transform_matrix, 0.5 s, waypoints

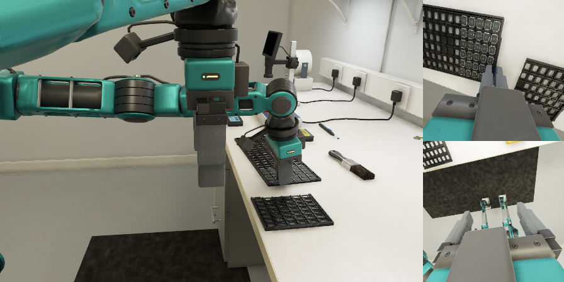R 475 -58 212, 0 0 -100, 0 -100 0, 94. L 675 235 24, 17 22 -96, 10 -97 -21, 9. Camera 447 -430 376, 8 93 -36, 100 -9 0
right matrix: 1.000 0.000 0.000 0.475 0.000 -1.000 0.000 -0.058 0.000 0.000 -1.000 0.212; gripper: 0.094
left matrix: 0.981 0.097 0.167 0.675 0.059 -0.973 0.222 0.235 0.184 -0.208 -0.961 0.024; gripper: 0.009

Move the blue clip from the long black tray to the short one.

right matrix: 1.000 0.000 -0.001 0.475 0.000 -1.000 0.000 -0.058 -0.001 0.000 -1.000 0.212
left matrix: 0.981 0.098 0.167 0.676 0.059 -0.973 0.222 0.235 0.184 -0.208 -0.961 0.013
